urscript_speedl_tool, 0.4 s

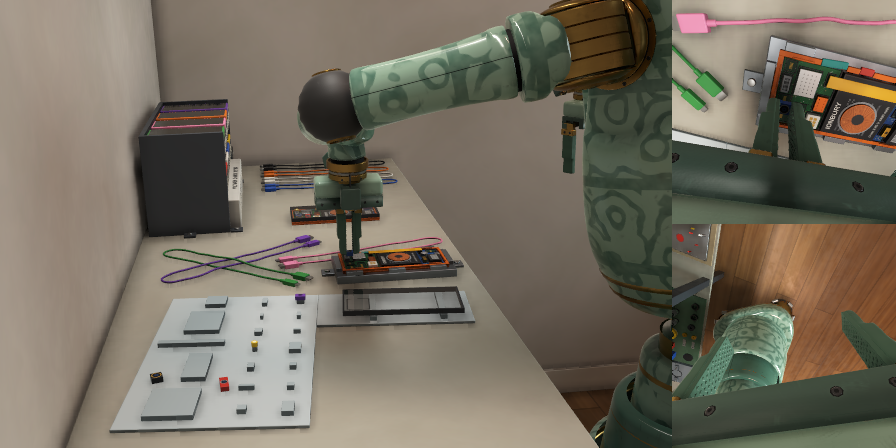R 473 395 1565, 1 100 -1, 76 0 65, 110. L 8 473 1336, 0 100 0, 100 0 10, 11. Base. Camera 1285, -1 31 95, 100 3 0

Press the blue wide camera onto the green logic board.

speedl(in_tool([0.000, 0.000, 0.000, 0.00, 0.00, 0.00]), a=5) # right
rq_move(0) # right
speedl(in_tool([0.001, 0.002, 0.019, 0.00, 0.00, 0.00]), a=5) # left
rq_move(255) # left
set_base([0.000, 0.000, 0.000])
